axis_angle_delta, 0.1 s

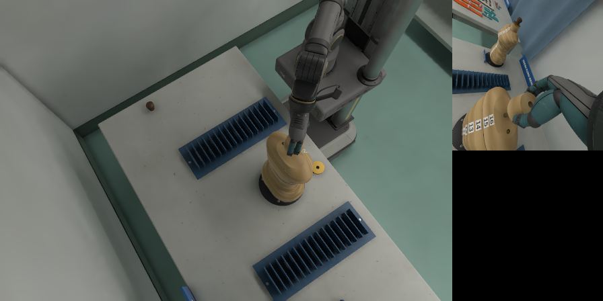R 406 291 410, -1 2 -100, 77 63 1, 41, tips 12 13 105, 18 65 105, 4 67 105. Base. Camera 714 523 1302, -15 -33 -93, -84 54 -6

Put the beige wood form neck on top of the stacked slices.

position: 0.0 0.0 -0.6; rotation: -0.56 0.82 0.14 0.1; gripper: 2.6; thumb: 0.2 1.9 -0.3; index: 0.0 -1.1 -0.1; middle: 0.0 -0.7 -0.1
base: 0.0 0.0 0.0
